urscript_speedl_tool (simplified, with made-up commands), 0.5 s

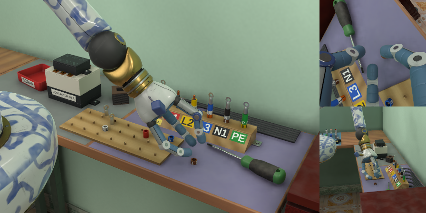R 69 476 713, 67 71 -21, -68 70 20, 26, tips 0 -21 146, 18 10 147, -18 10 146. Base. Camera 1243, 0 48 88, 100 -1 0

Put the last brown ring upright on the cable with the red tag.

speedl(in_tool([0.001, -0.001, 0.009, -0.63, -0.01, 0.00]), a=5)
rq_move(207)
set_thumb([0.000, 0.000, 0.000])
set_index([0.000, 0.000, 0.000])
set_middle([0.000, 0.000, 0.000])
set_base([0.000, 0.000, 0.000])
